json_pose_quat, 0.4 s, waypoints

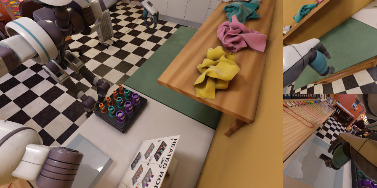R 629 -541 131, 1 0 -100, -100 7 -1, 33, tips 21 31 153, 30 84 154, 6 85 155. L 492 447 240, -1 1 -100, -100 1 1, 22, tips 21 -28 153, 22 -87 155, 9 -55 93. Base. Camera 960 -480 722, -33 53 -78, 87 50 -3
{"right": {"position": [0.629, -0.541, 0.131], "rotation": [0.001, -0.683, 0.730, -0.003], "gripper": 0.033, "thumb": [0.021, 0.031, 0.153], "index": [0.030, 0.084, 0.154], "middle": [0.006, 0.085, 0.155]}, "left": {"position": [0.492, 0.447, 0.240], "rotation": [0.000, -0.705, 0.709, 0.004], "gripper": 0.022, "thumb": [0.021, -0.028, 0.153], "index": [0.022, -0.087, 0.155], "middle": [0.009, -0.055, 0.093]}, "base": [0.000, 0.000, 0.000]}

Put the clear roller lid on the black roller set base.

{"right": {"position": [0.626, -0.537, 0.120], "rotation": [0.000, -0.682, 0.731, -0.004], "gripper": 0.028, "thumb": [0.021, 0.034, 0.153], "index": [0.030, 0.082, 0.154], "middle": [0.006, 0.080, 0.154]}, "left": {"position": [0.491, 0.447, 0.240]}}
